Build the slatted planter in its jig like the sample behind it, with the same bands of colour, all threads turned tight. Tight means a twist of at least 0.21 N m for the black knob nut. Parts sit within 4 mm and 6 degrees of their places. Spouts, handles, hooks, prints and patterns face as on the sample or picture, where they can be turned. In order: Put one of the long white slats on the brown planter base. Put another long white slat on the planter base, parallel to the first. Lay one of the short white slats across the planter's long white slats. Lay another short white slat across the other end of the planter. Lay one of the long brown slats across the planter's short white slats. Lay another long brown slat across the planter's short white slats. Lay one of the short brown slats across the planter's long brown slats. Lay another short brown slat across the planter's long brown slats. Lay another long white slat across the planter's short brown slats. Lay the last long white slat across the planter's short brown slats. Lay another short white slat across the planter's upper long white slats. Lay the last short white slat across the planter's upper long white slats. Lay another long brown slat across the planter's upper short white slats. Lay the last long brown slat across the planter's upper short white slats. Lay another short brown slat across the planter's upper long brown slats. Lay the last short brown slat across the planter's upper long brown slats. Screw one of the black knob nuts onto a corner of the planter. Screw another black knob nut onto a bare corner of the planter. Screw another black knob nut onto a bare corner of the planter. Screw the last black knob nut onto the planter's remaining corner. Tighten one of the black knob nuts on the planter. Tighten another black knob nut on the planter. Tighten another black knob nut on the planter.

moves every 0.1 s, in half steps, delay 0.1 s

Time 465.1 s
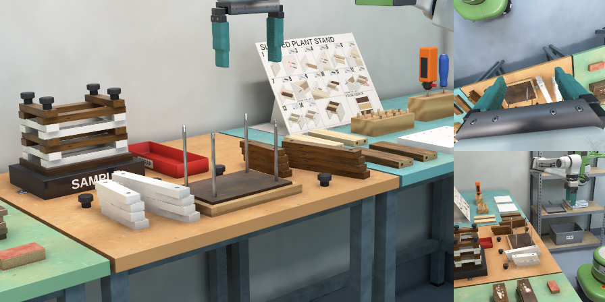C514 R508538566500600500415500447094e549494636

hold
B500503500
B501511500
B502521500
B503531500
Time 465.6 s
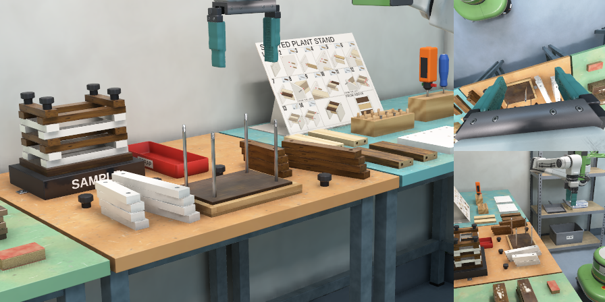C514 R505538564500600500415500447094e547494635

B504539500
B505546500
B505552500
B506555500
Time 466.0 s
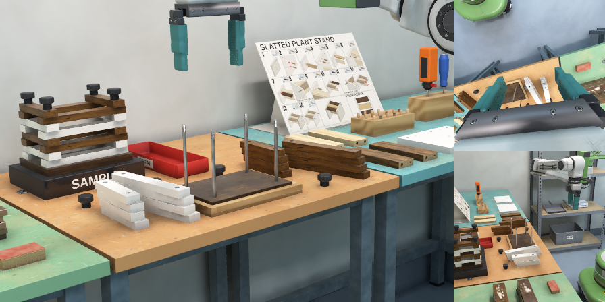C514 R489538556500600500415500447094e532494628

B506555500
B505554500
B505551500
B505546500
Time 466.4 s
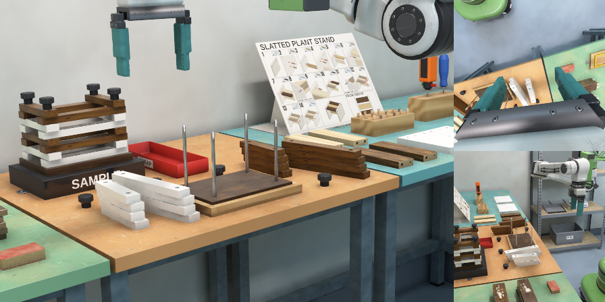C514 R467538545500600500415500447094e511494617

B504538500
B503529500
B502519500
B501509500
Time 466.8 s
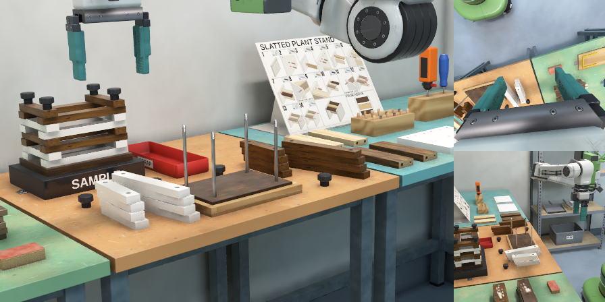C514 R453538539500600500415500447094e495494610

hold
hold
hold
R502508514500500500460
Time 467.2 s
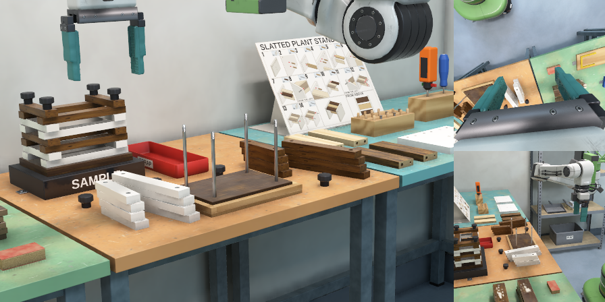C514 R452538538500600500415500447094e493494609

R505520533500498500460
R508534559500496500460
R509544575500494500500
R511550586500492500500
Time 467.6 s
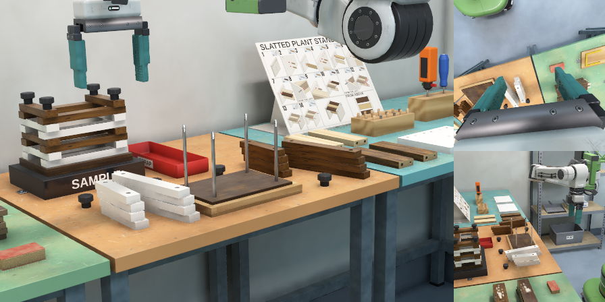C514 R453543547500600500416500445093e496497614

R510554588500490500460
R512554589500490500500
R510554588500492500500
R510554588500492500500
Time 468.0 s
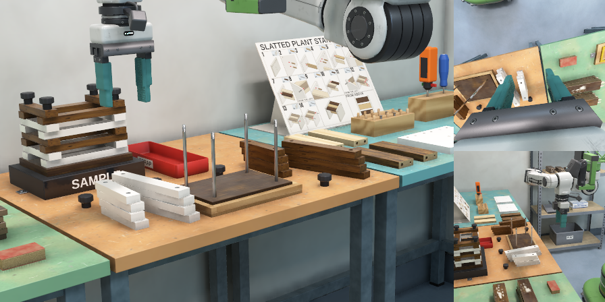C514 R456554565500600500420500440056e507505626

R510554588500490500500
R512554589502490501500
R512554589502492501500
R511554586500492500500
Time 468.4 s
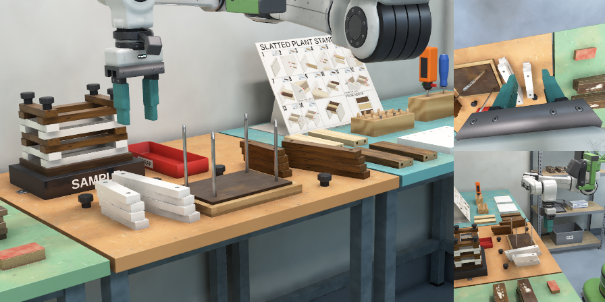C514 R458566584500600500424500435048e520513636

R510556588501492498500
R511558586501490498500
R510558584500490500500
R510558579500492500500
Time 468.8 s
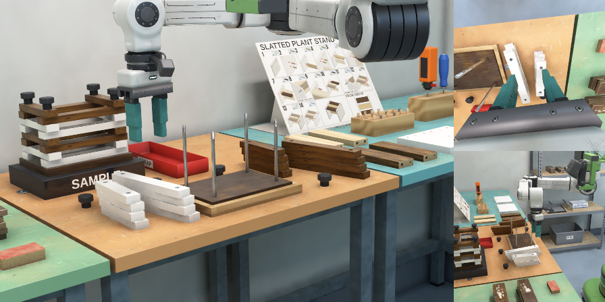C514 R460578602501600500429500430048e531520641

R509556575502494501500
R506546554502496501500
R505534533
R500518513
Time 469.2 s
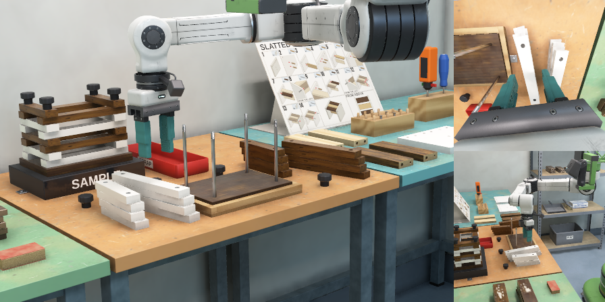C514 R462588615500600500432500427048e539526644

R502506505500500500500
hold
hold
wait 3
R501498498
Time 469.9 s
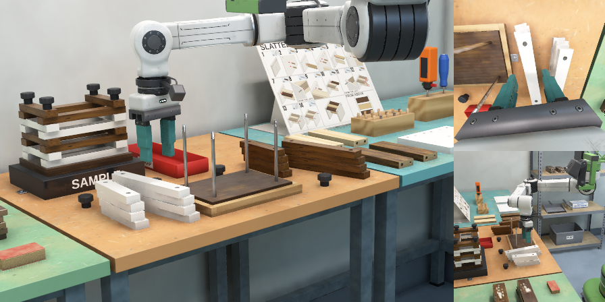C514 R462590616500600500432500427048e539527644

hold
R500498500
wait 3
R500516500
R498536499
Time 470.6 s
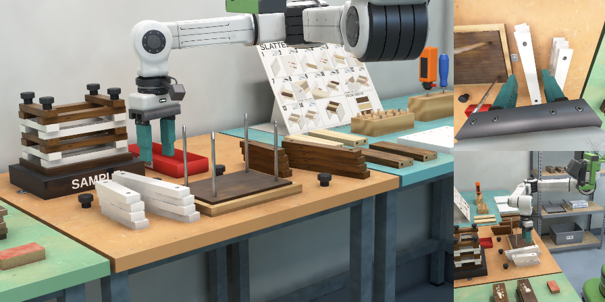C514 R462590616500600500432500427048e539527644

R498556499
R498562499
R499554502
R500540500
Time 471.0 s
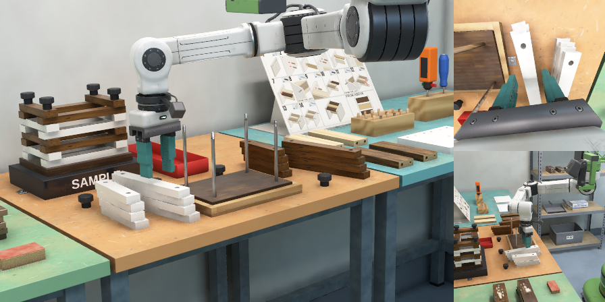C514 R462600616500600500432500427048e539532643

R500520500
hold
R500500500
R500500500500500500460
R500500500500500500460
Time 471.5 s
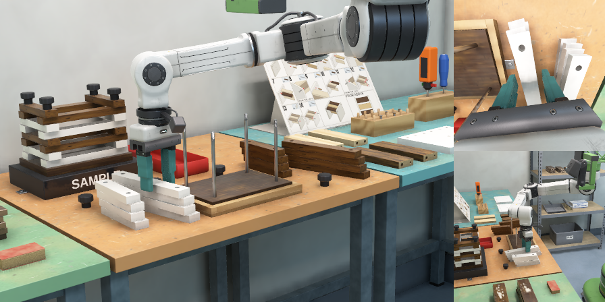C514 R461605616500600500432500427048e539535643

R501498498500500500460
R503498499500500500460
R502498501500500500464
hold
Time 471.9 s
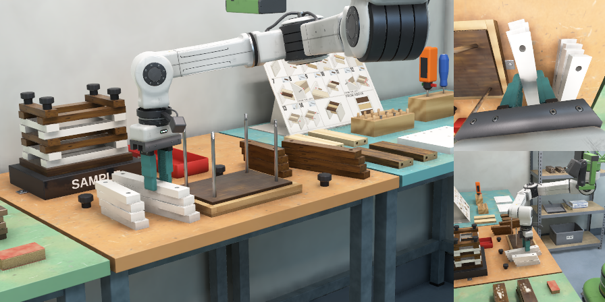C514 R462605616500600500432500427029e539535643

hold
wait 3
R500480500500502500500e502498501
R500462500500506500500
R501444498500516500500
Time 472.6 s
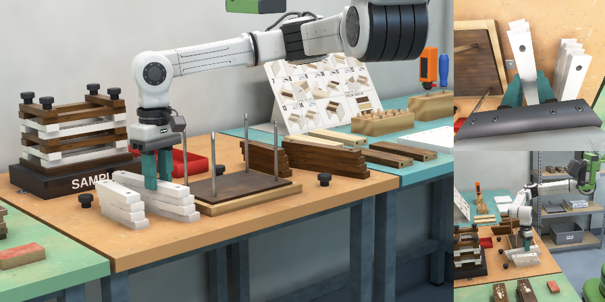C514 R462604616500600500431500427029e539535643

R503438499500526500500
R504436502502534501500
R504442502500538500500
R504442502500538500500
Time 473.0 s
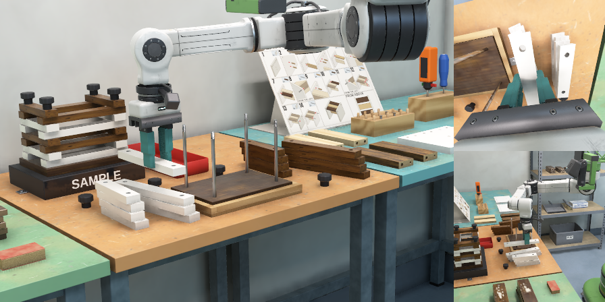C514 R462592616500600500420500440029e540529644

R508444502500538500500
R510444502500536500500
R510446502500536500500
R512444503500538500500
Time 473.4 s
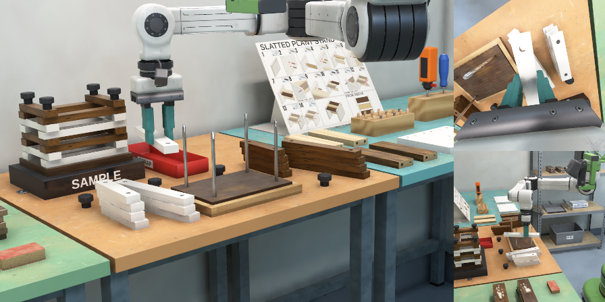C514 R463580617500600500407500464029e541523644

R516446503500538500500
R519446507500538500500
R521448507500538500500
R527450508500538500500
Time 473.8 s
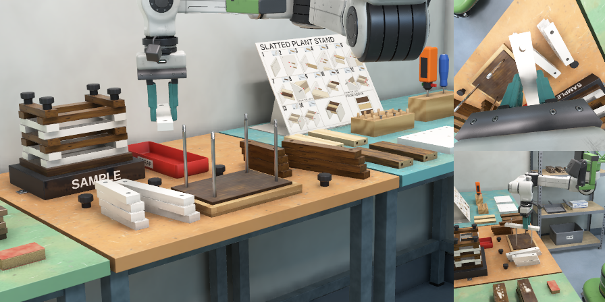C514 R466569618500600500400500490029e544516645

R531456510500536500500e531480504
R537460511500536500500e538482504
R542468513500538500500e540484503
R548476516500538500500
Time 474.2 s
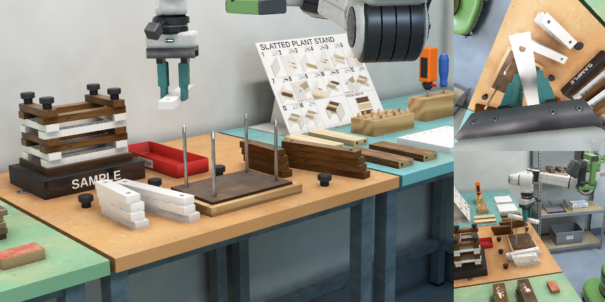C514 R473560620500600500402500517029e551512646

R552488517500536500500
R552496517500536500500
R552504515499538497500
R551514515499538497500
